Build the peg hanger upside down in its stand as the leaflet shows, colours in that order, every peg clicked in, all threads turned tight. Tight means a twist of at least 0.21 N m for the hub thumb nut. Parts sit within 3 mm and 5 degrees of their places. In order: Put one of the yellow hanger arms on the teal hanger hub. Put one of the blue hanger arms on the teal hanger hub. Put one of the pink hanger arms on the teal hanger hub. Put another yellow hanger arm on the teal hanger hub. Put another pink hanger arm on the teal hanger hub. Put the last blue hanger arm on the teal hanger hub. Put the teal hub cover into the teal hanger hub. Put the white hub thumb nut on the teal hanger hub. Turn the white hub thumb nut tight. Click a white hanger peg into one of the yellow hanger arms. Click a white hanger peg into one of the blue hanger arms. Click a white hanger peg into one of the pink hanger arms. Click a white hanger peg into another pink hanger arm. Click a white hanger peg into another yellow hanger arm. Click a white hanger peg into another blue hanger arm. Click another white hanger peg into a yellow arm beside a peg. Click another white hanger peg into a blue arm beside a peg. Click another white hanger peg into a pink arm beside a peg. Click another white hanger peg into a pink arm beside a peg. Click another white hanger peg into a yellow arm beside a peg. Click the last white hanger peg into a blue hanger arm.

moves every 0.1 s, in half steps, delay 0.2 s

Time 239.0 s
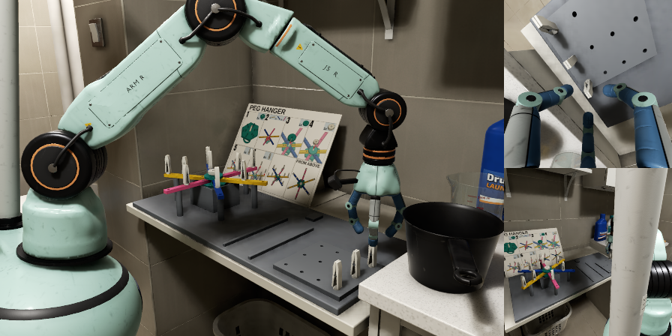C516 R560590445500600500531500595052t500466646i529517646m471517646e484484444

R501536503500498500500t500512500i490494500m509494500
R500530500t500512500i490495500m510494500
R500520500t500512500i490495500m510495500
R500510500t500505500i491495500m509495500
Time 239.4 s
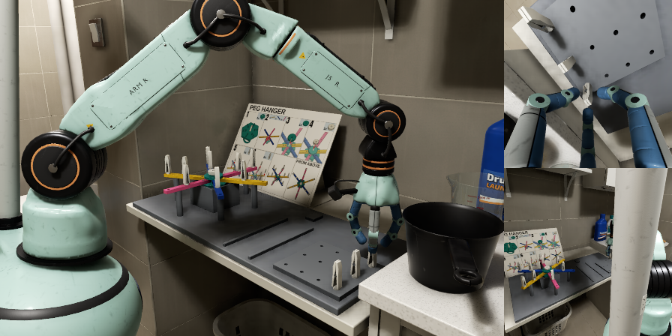C516 R560597445500600500530500595027t500480647i519511646m481511646e487487445

Rt500504500i496497500m504498500
Ri499499499m501499499
Rt500508497i493496496m507496496
Rt500513493i486492491m515491491
